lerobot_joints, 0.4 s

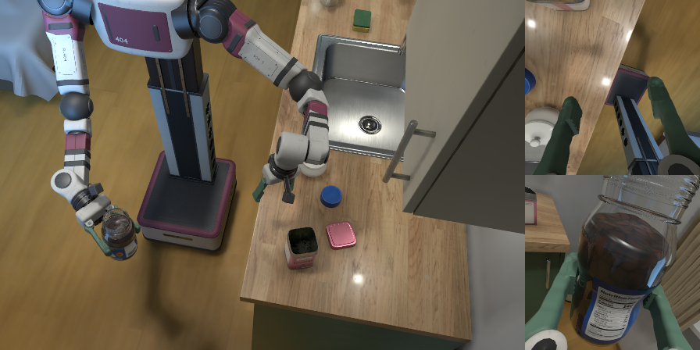R joints 39 -6 39 -89 43 -108, 609 77 1067, 52 84 -15, 85 -51 11, 75. L joints 19 65 78 -109 103 31, 399 429 1072, 0 -14 -99, 57 -81 12, 83. Torso joints 897. Camera 1024 475 2162, -52 -6 -85, -18 98 3
{"right_j1.pos": 39.2, "right_j2.pos": -6.2, "right_j3.pos": 39.0, "right_j4.pos": -88.8, "right_j5.pos": 42.7, "right_j6.pos": -107.7, "right_grip.pos": 75, "left_j1.pos": 18.8, "left_j2.pos": 65.0, "left_j3.pos": 77.5, "left_j4.pos": -108.7, "left_j5.pos": 103.1, "left_j6.pos": 30.9, "left_grip.pos": 83, "t1.pos": 897.1}

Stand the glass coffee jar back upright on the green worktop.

{"right_j1.pos": 39.1, "right_j2.pos": -6.2, "right_j3.pos": 39.3, "right_j4.pos": -89.0, "right_j5.pos": 42.8, "right_j6.pos": -107.5, "right_grip.pos": 65, "left_j1.pos": 28.2, "left_j2.pos": 57.1, "left_j3.pos": 87.4, "left_j4.pos": -111.4, "left_j5.pos": 107.4, "left_j6.pos": 25.0, "left_grip.pos": 83, "t1.pos": 897.2}
